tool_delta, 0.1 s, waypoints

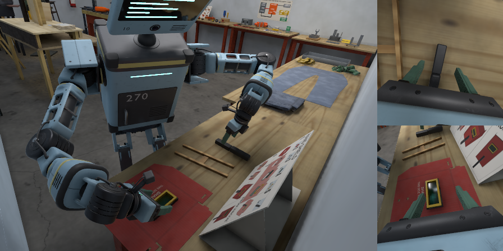R -53 555 459, 49 65 59, 77 0 -64, 75. L 232 587 869, -22 95 22, 69 -1 73, 75. Base. Camera 1468, 4 52 85, 100 -7 0

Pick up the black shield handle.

R500500501500500500500 L508499506501500498500 B500500500
